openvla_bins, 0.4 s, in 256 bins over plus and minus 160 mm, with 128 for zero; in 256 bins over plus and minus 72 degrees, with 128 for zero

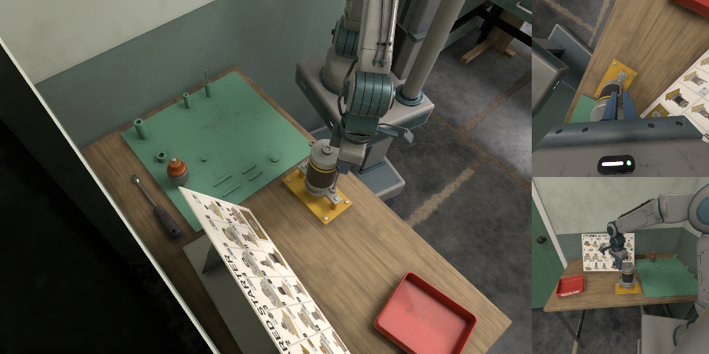R 174 -25 866, -1 52 86, -27 82 -50, 9. Camera 910, 1 -52 -86

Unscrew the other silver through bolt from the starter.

127 129 127 128 150 164 56
